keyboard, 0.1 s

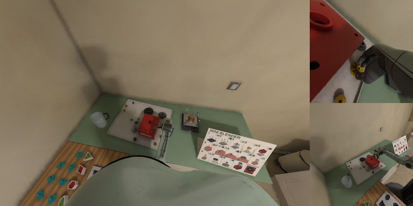R 99 927 484, 1 100 1, 21 -1 98, 30, tips 19 31 148, 32 80 150, 8 81 150, -13 49 72. Base. Head -29 49. Camera 953, 0 76 65, 100 0 0

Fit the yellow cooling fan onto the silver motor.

> r8 x15 thumb 0 -2 1 index 0 1 0 middle 0 1 0 ring 0 0 -1
